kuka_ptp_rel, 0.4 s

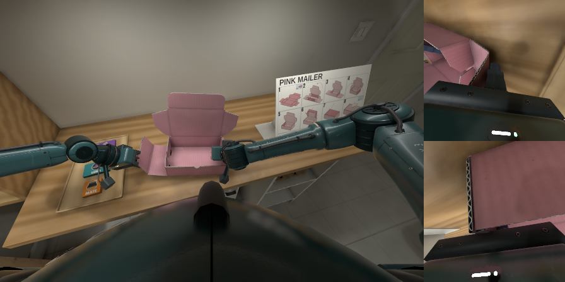R joints 77 24 -115 107 23 -65 108, 480 -42 24, 64 13 -76, -7 99 10, 9. L joints 74 73 -107 114 89 -32 31, 402 239 37, 25 -50 -83, 11 87 -49, 0. Torso joints 469. Base. Head 0 50. Camera 104 0 533, 65 0 -76, 0 -100 0

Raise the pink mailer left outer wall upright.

R: PTP_REL {A1 0.37, A2 -2.09, A3 -0.54, A4 -0.92, A5 1.40, A6 -3.21, A7 -1.75}
R: GRIP(0.0)
L: PTP_REL {A1 -2.29, A2 0.20, A3 1.85, A4 -0.90, A5 10.15, A6 3.23, A7 -8.92}
